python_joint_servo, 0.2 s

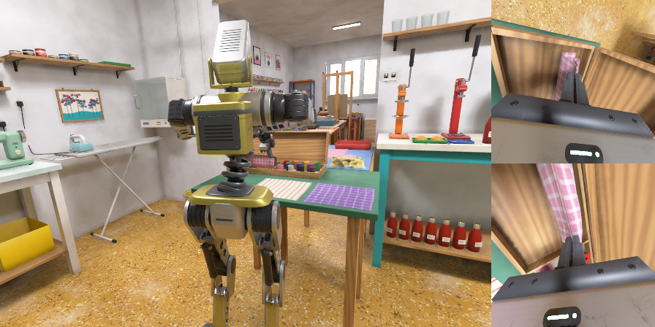R joints 79 10 -95 71 -129 74 -7, 596 -38 91, 51 -12 -85, 83 -20 52, 2. L joints 68 29 -75 71 55 -61 -59, 641 155 90, 51 -12 -85, 83 -19 52, 2. Torso joints 425. Base. Camera -854 -284 399, 94 26 -23, 26 -97 -5
right.servo_j([1.386, 0.177, -1.663, 1.243, -2.258, 1.288, -0.125])
right.gripper.move(0.002)
left.servo_j([1.196, 0.504, -1.304, 1.241, 0.960, -1.057, -1.022])
left.gripper.move(0.002)
torso.move(0.425)
base.move(0.000, 0.000, 0.000)

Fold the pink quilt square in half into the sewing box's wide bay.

right.servo_j([1.369, 0.186, -1.672, 1.276, -2.271, 1.292, -0.097])
right.gripper.move(0.001)
left.servo_j([1.172, 0.530, -1.309, 1.285, 0.945, -1.056, -0.999])
left.gripper.move(0.001)
